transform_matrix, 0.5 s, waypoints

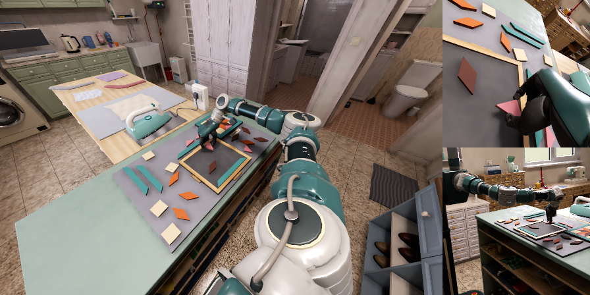R 512 -423 68, -1 0 -100, 39 92 0, 16, tips 15 25 124, 15 68 125, 7 45 63, -10 43 57, -22 42 51. Base. Head -48 44. Camera 107 -68 574, 48 -54 -70, -75 -66 0
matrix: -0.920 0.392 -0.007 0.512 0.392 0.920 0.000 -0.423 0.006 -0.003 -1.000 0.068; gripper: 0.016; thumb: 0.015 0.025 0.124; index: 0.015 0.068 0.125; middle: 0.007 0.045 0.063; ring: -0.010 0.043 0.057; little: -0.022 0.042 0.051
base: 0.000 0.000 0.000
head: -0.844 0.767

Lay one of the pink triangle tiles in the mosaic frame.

matrix: -1.000 -0.010 -0.011 0.451 -0.010 1.000 -0.003 -0.470 0.011 -0.003 -1.000 0.052; gripper: 0.000; thumb: 0.016 0.034 0.122; index: 0.016 0.059 0.123; ring: -0.010 0.043 0.056
head: -0.834 0.769
